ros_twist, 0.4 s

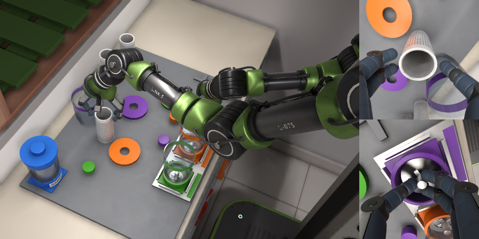R 403 -115 856, 0 0 -100, -94 34 0, 3, tips 0 -10 146, 12 11 147, -12 9 146. L 666 78 940, 0 0 -100, 94 35 0, 58, tips 0 38 145, 12 -38 147, -12 -37 146. Base. Camera 233 692 1918, 18 -57 -80, -91 -41 9

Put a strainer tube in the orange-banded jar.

right_twist: {linear: {x: 0.001, y: -0.002, z: -0.002}, angular: {x: 0.00, y: 0.00, z: 0.00}}
right_gripper: {position: 0.006}
right_thumb: {thumb_x: 0.000, thumb_y: -0.019, thumb_z: 0.005}
right_index: {index_x: 0.000, index_y: 0.019, index_z: 0.005}
right_middle: {middle_x: 0.000, middle_y: 0.013, middle_z: 0.004}
left_twist: {linear: {x: 0.000, y: 0.000, z: 0.000}, angular: {x: 0.00, y: 0.00, z: 0.00}}
left_gripper: {position: 0.047}
left_thumb: {thumb_x: 0.000, thumb_y: -0.019, thumb_z: 0.002}
left_index: {index_x: 0.000, index_y: 0.019, index_z: 0.001}
left_middle: {middle_x: 0.000, middle_y: 0.018, middle_z: 0.000}
cmd_vel: {linear: {x: 0.000, y: 0.000}, angular: {z: 0.000}}
